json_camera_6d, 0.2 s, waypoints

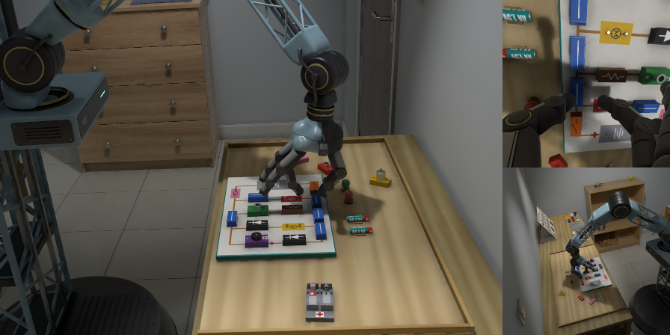R 140 47 1356, -6 90 44, -100 -7 0, 32, tips 0 -29 176, 30 109 169, 0 27 178, -30 111 167. Base. Camera 708, -6 -90 -43
{"arm": {"position": [0.140, 0.047, 1.356], "rotation": [-0.028, 0.435, -0.900, -0.998, -0.068, -0.002], "gripper": 0.032, "thumb": [0.000, -0.029, 0.176], "index": [0.030, 0.109, 0.169], "middle": [0.000, 0.027, 0.178], "ring": [-0.030, 0.111, 0.167]}, "base": [0.000, 0.000, 0.000]}

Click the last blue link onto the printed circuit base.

{"arm": {"position": [0.126, 0.049, 1.358], "rotation": [-0.028, 0.434, -0.900, -0.995, -0.101, -0.018], "gripper": 0.033, "thumb": [0.000, -0.030, 0.176], "index": [0.030, 0.123, 0.159], "middle": [0.000, 0.027, 0.178], "ring": [-0.030, 0.123, 0.158]}, "base": [0.000, 0.000, 0.000]}
